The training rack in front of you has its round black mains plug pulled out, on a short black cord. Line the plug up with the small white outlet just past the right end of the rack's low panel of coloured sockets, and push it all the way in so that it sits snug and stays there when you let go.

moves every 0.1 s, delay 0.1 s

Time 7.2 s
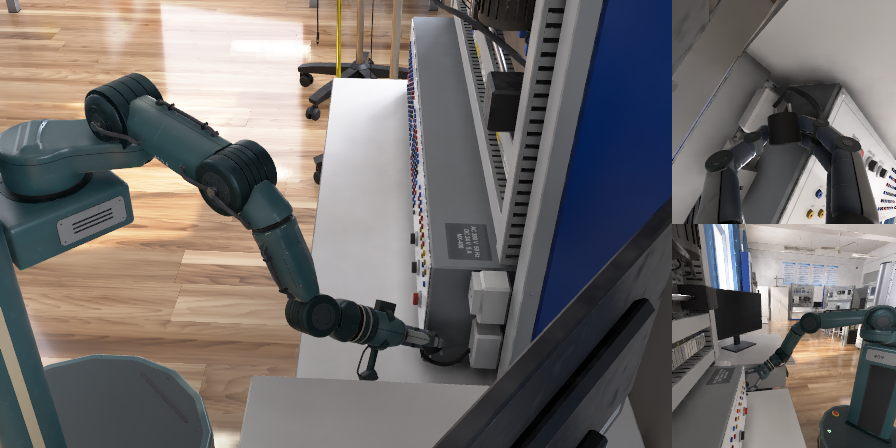C535 R545722484583549527447554565022t500481621i510519623m490518623e470648491

R501481502477481490500e496496503
R500481501476481490500
R500482500477482490500
R500483501477482491500
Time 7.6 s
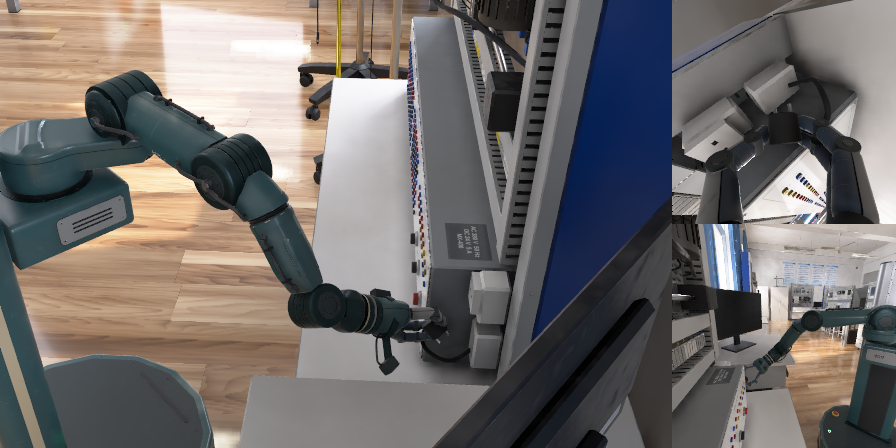C535 R546714485581547534444579525022t500481621i510519623m490518623e468646492

R501482501476482492500
R500483502475481492500
R500483501475481493500
R500484501476481494500
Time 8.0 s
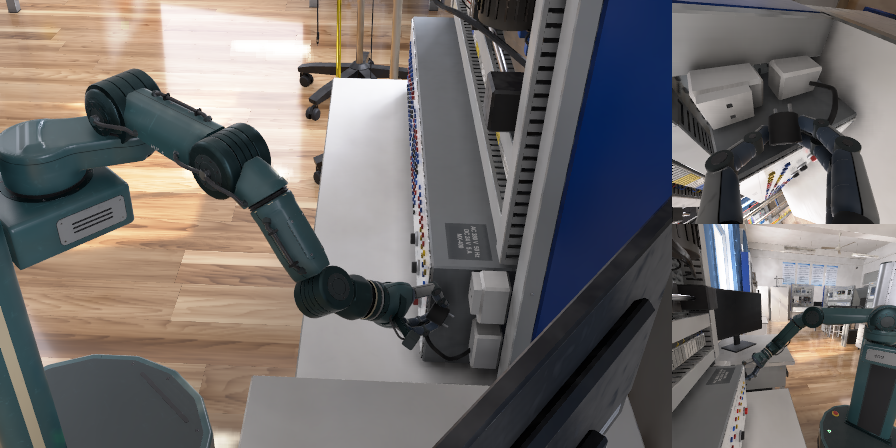C535 R546707486577551539454586479022t500481621i510519623m490518623e468642493

R500485501477481494500
R500486501477481494500
R500487500479481495500
R500488500483484496500
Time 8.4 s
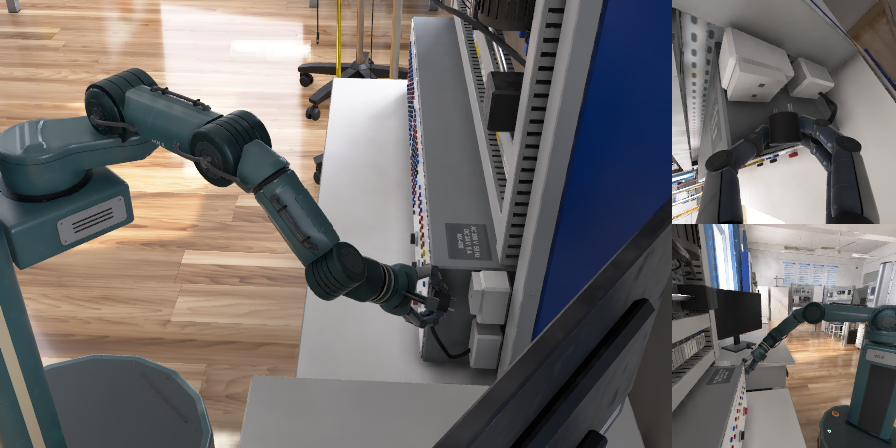C535 R547702486570559540474574438022t500481621i510519623m490518623e468638494

R499490500488489497500
R498493500494494498500
hold
R498497499
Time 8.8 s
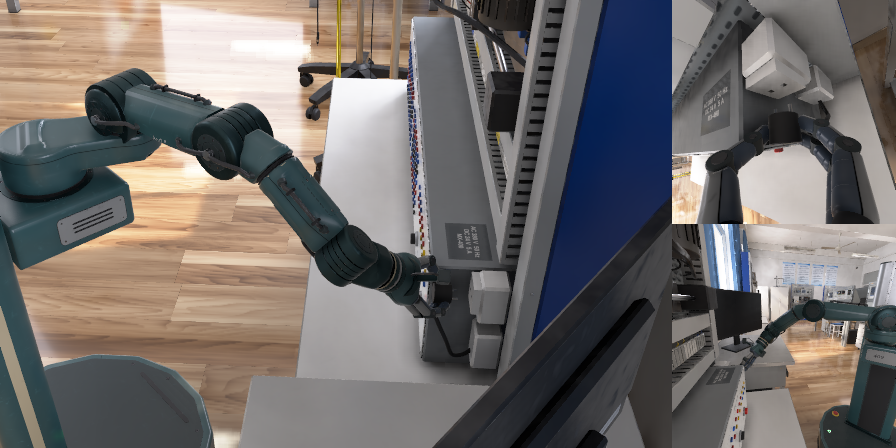C535 R547699487565564541489561422022t500481621i510519623m490518623e469636495

R499497500
Rt500533481m500470485
hold
hold
R500497500498496499500
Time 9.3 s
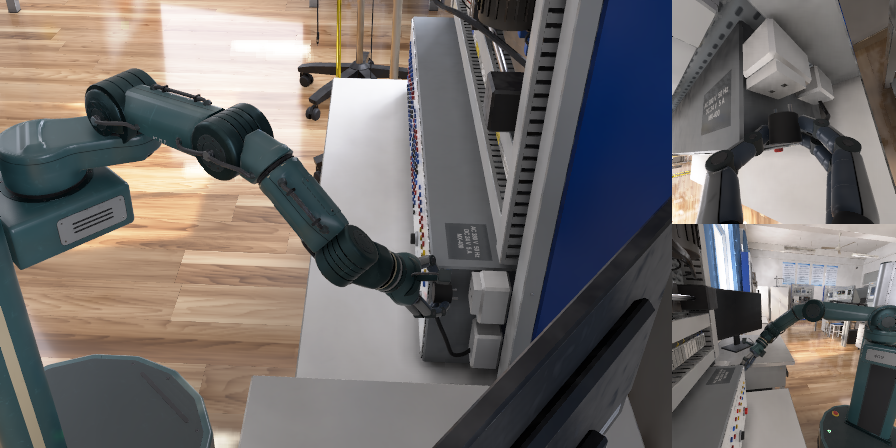C535 R547698486565563541489562422022t500481621i510519623m490518623e469636495

R503496500497492498500
R506496499499494498500
R506497499
R505497500
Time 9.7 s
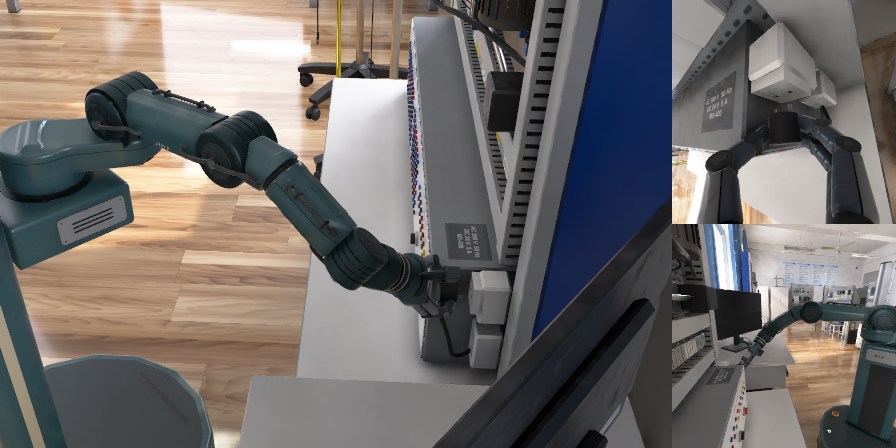C535 R549698486563563545497560420022t500481621i510519623m490518623e471638492

R504497500499500500500
hold
R500498500
hold
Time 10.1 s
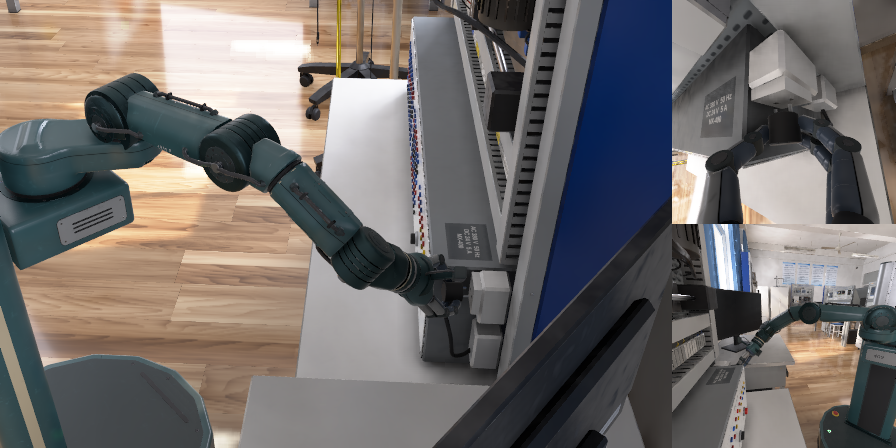C535 R551698486563564545497560420022t500481621i510519623m490518623e472639492

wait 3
R500498499
R501498499
R502498499
R502498500
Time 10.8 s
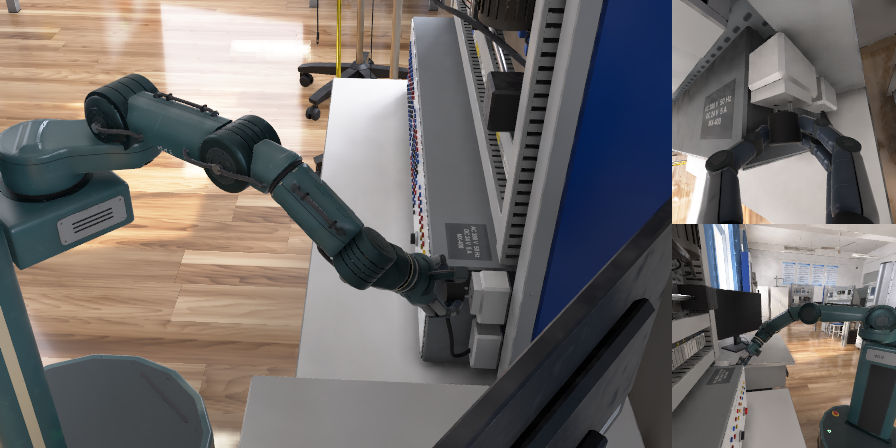C535 R552698486563564545497560420022t500481621i510519623m490518623e472639491

R502498500
R502498500
R502498500
R502498500
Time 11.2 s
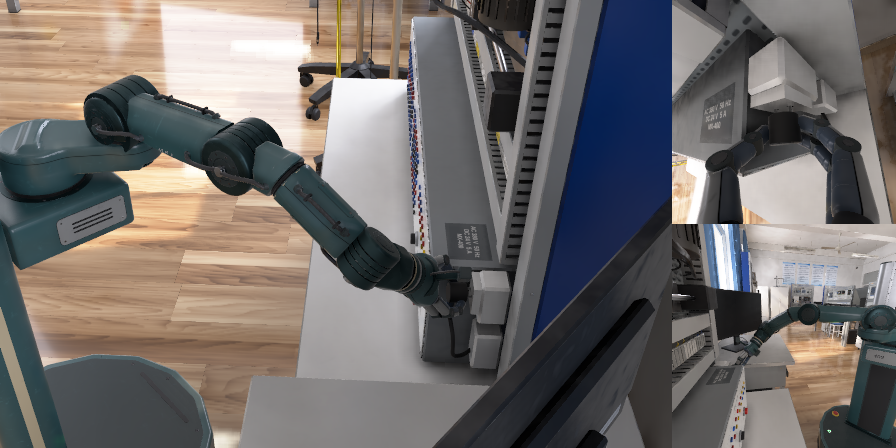C535 R553698486563564545496560420022t500481621i510519623m490518623e473640491

R503498500
R504498500
R505498500
R499498500
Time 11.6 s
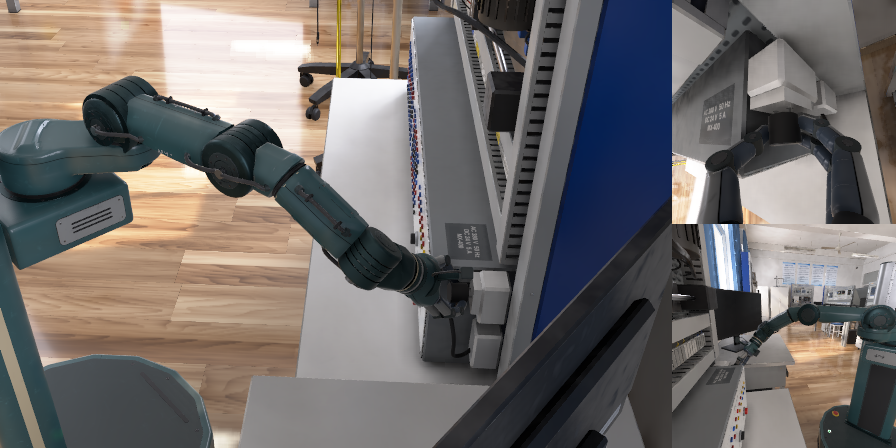C535 R553698486562564545497559420022t500481621i510519623m490517623e473640490

hold
hold
hold
hold
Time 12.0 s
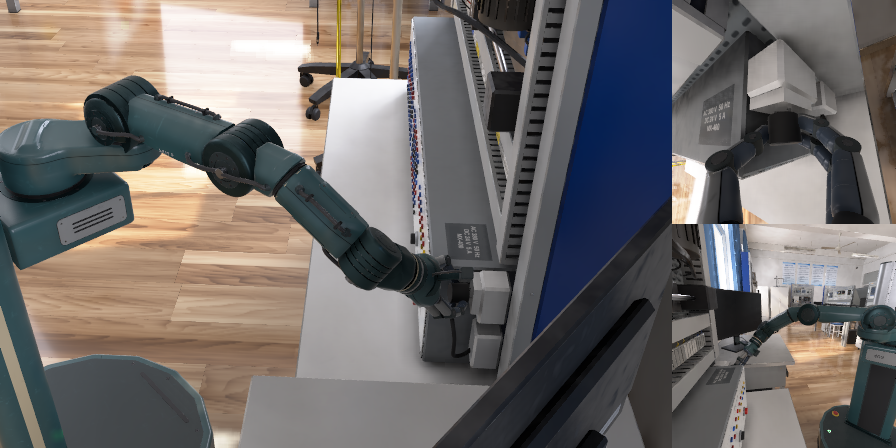C535 R553698486563564544497559419022t500481621i510519623m490517623e473640491

hold
R501498501500500499500
R504498501500500497500
R507499501500500496500
R508499501
R507498501500501497500t500534480i500473488m500472487
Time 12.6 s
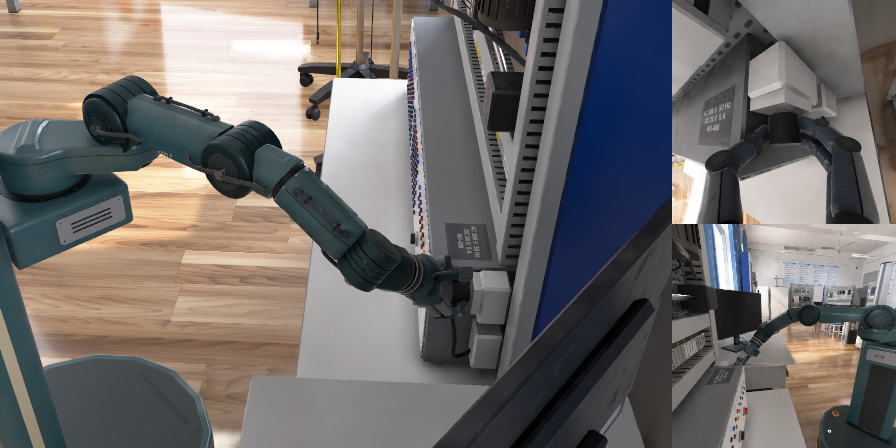C535 R554698486564563544498559419022t500481621i510519623m490517623e473641491

R506498501
hold
R506498501501500499500
hold
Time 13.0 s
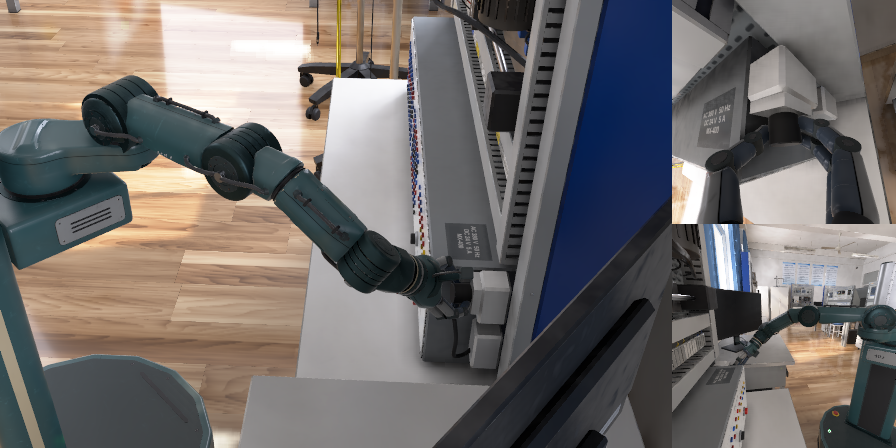C535 R554698486565561544499559419022t500481621i510519623m490517622e473642491

hold
hold
R507498502500502499500
R508498502500504499500
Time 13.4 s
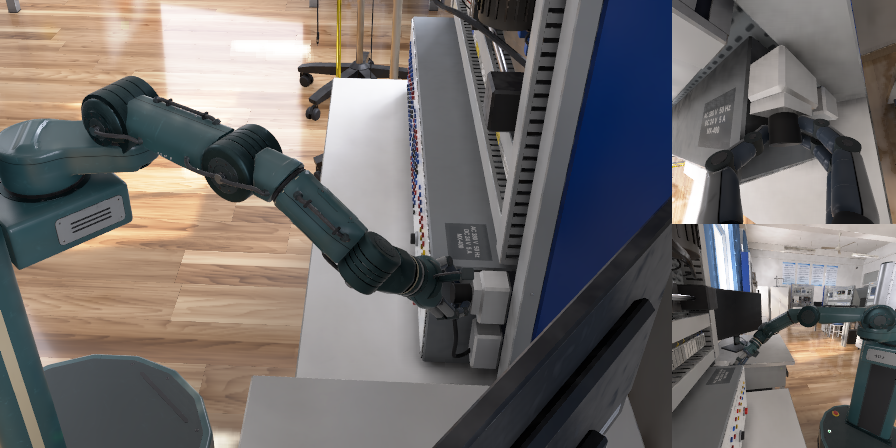C535 R555698486565561545499559420022t500481621i510519623m490517622e473642490

R508498503500505499500
R508498502500505499500
R508498502500504499500
R508498502500503499500
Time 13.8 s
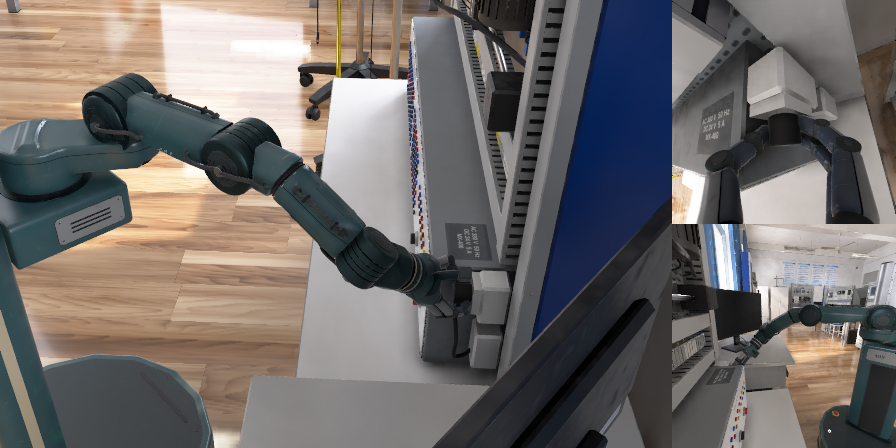C535 R555698486568562540494559420022t500481621i510519622m490517623e473641493

R508498502500502499500
hold
hold
R504497501
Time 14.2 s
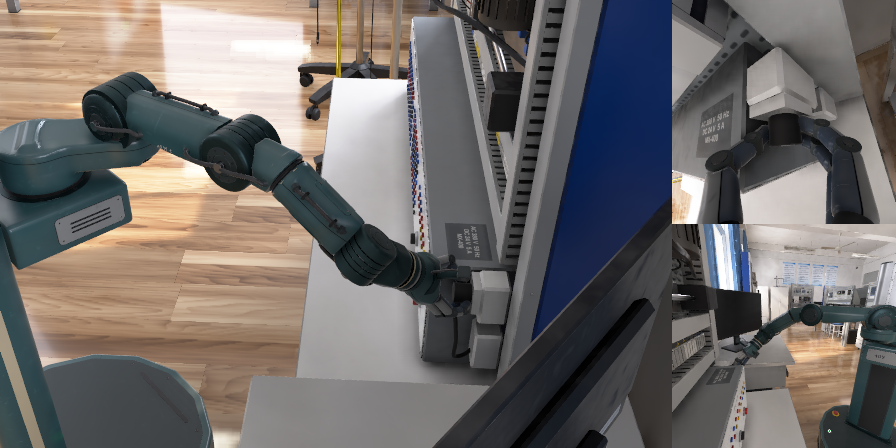C535 R555698487569562538492559420022t500481621i510519622m490517623e473640494

R500497501
R497497501
R495497501
R495497501
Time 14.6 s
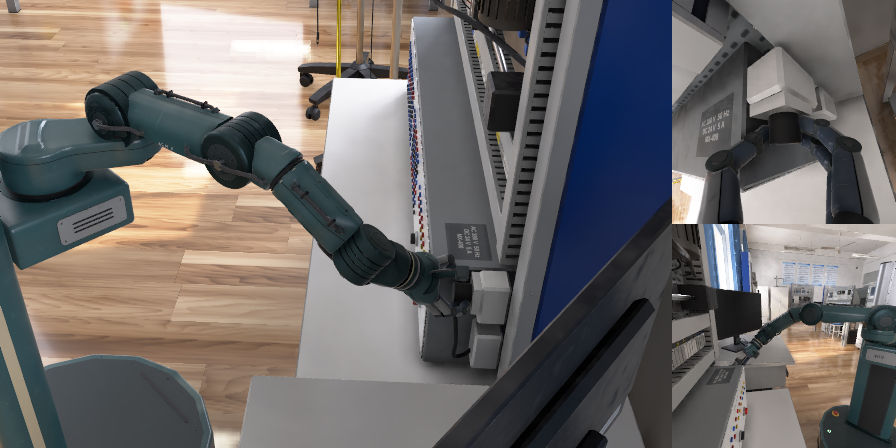C535 R555698487569561538492559420022t500481621i510519623m490518623e472639495

hold
hold
R496499501t500519492i500485495m500484494
R497499500t500499500i500499500m500499500
R496499499501496500500t500498500i500501500m500501500
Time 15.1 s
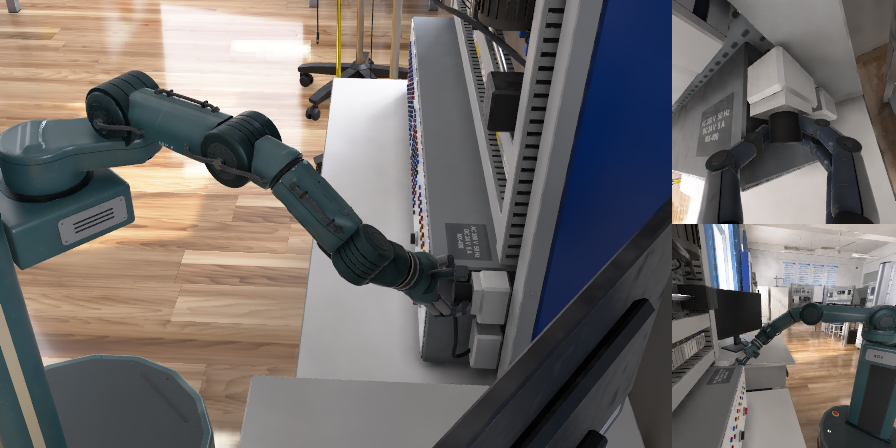C535 R555698487569561538492559420023t500481621i510520623m490518623e472639495

R494500499501493500500t500498500i500502500m500502500
R489498499t500497500i500503500m500503500
R482496498500498500500
R474493496t500498500
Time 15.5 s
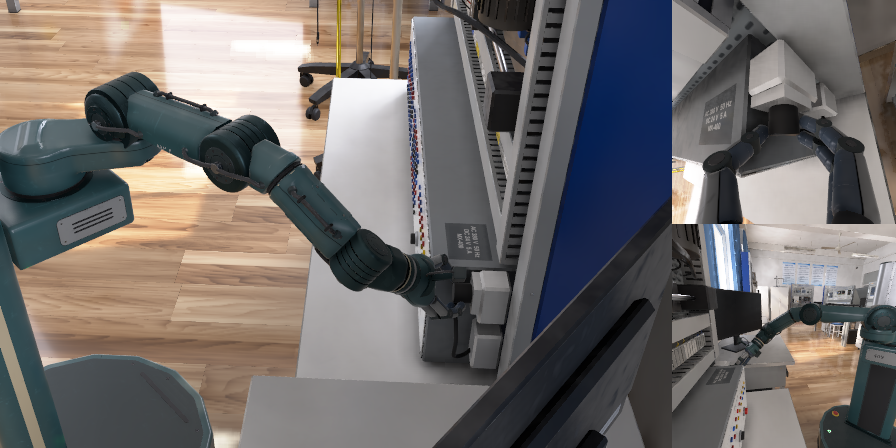C535 R552698486567561543497560420029t500478622i510522623m490521623e472639493

R468490493m500503500
R464486489t500499500
R463484487t500499500
R469486488t500499500i500501500
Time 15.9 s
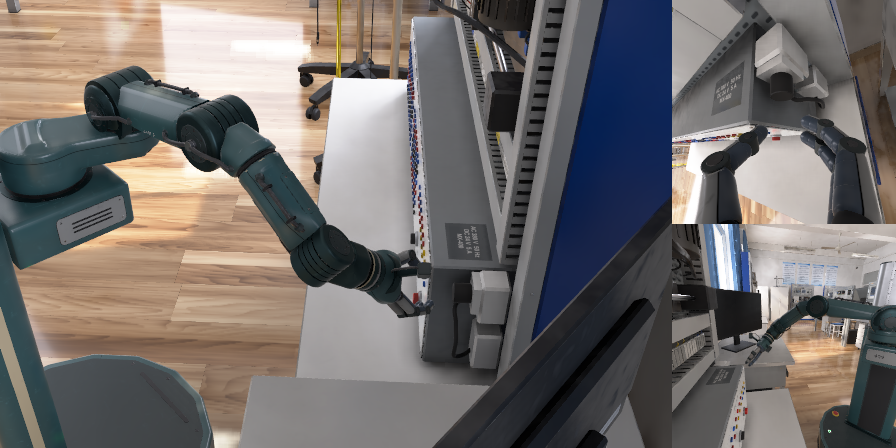C535 R538693482567561542497559420033t500476622i510524623m490524623e464632493

R477490491
R488494495t500499500
R495497498
hold
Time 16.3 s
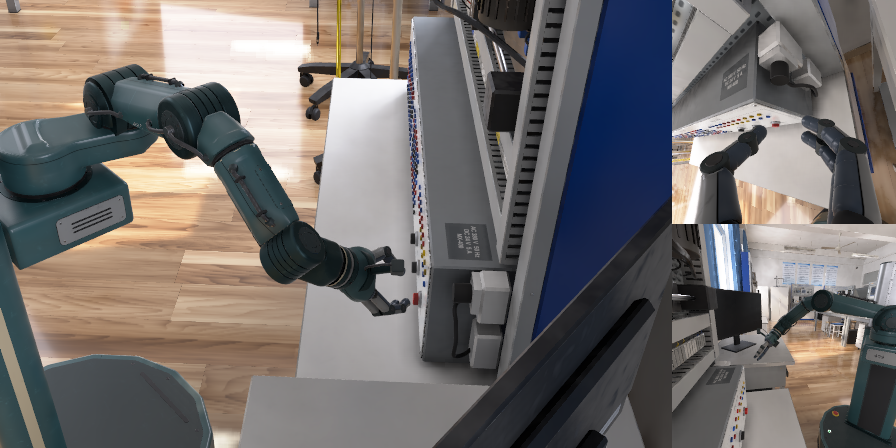C535 R530689479567561543497559420034t500475622i510524623m490524623e459627492

hold
hold
hold
hold
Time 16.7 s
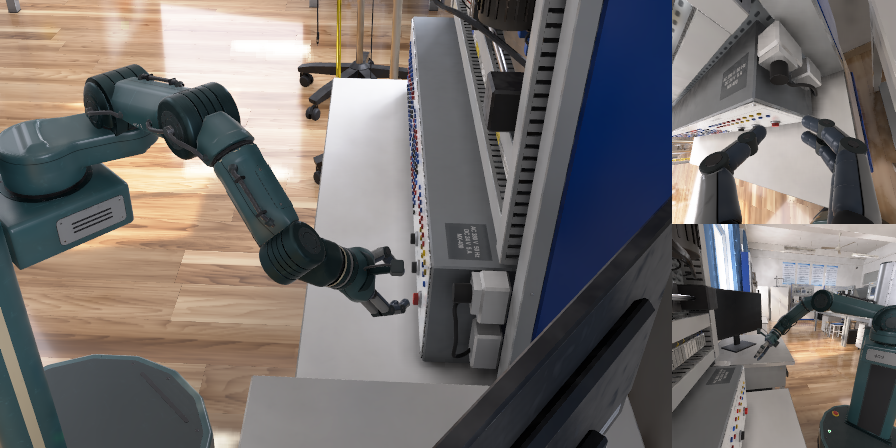C535 R530689479567561543497559420035t500475622i510524623m490524623e459626492

hold
hold
hold
hold
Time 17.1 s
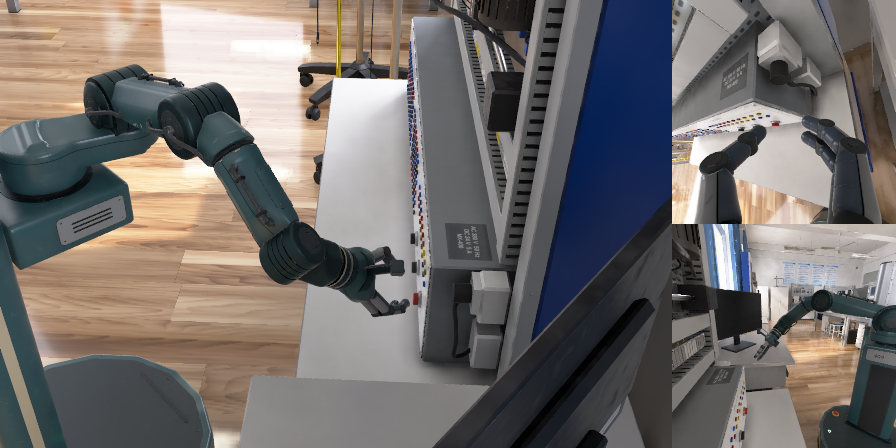C535 R530689479567561543497559420035t500475622i510524623m490524623e459626492

done
